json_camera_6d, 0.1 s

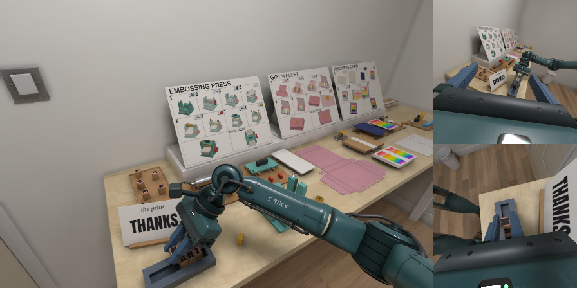R -98 240 463, -59 80 7, -49 -43 76, 21. L -354 99 259, 65 -29 70, 76 33 -56, 110. Base. Camera 517, 0 -87 -49
{"right": {"position": [-0.098, 0.240, 0.463], "rotation": [-0.643, -0.414, -0.644, -0.489, -0.426, 0.761], "gripper": 0.021}, "left": {"position": [-0.354, 0.099, 0.259], "rotation": [0.073, -0.897, -0.436, 0.757, 0.334, -0.561], "gripper": 0.110}, "base": [0.000, 0.000, 0.000]}

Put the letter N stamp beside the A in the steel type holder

{"right": {"position": [-0.101, 0.242, 0.462], "rotation": [-0.643, -0.414, -0.645, -0.489, -0.426, 0.761], "gripper": 0.012}, "left": {"position": [-0.354, 0.099, 0.259], "rotation": [0.073, -0.897, -0.436, 0.757, 0.334, -0.561], "gripper": 0.110}, "base": [0.000, 0.000, 0.000]}
